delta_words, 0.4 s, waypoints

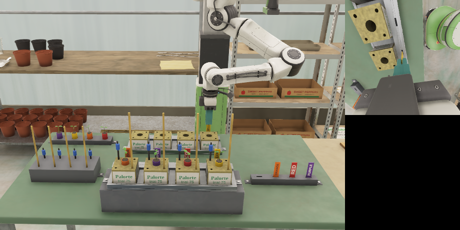R 160 629 1329, 0 100 0, 3 0 100, 2. Base. Camera 738, 0 41 91, 100 0 0

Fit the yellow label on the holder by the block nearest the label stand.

R down 11 close 2 B500500500
